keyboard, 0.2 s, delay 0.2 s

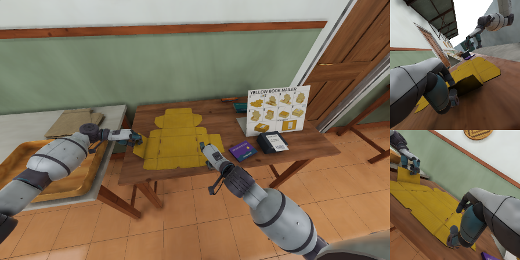R 53 599 366, -19 87 46, -36 -49 79, 26, tips 24 26 133, 25 90 135, 8 54 93. L -336 638 478, 52 84 11, -83 54 -17, 0, tips 23 -47 133, 28 -66 134, 9 -56 80. Base. Head -9 47. Camera 1460, 0 73 68, 100 0 0

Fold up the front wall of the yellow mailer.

R> a25 f10 s8 i4 e10 j1
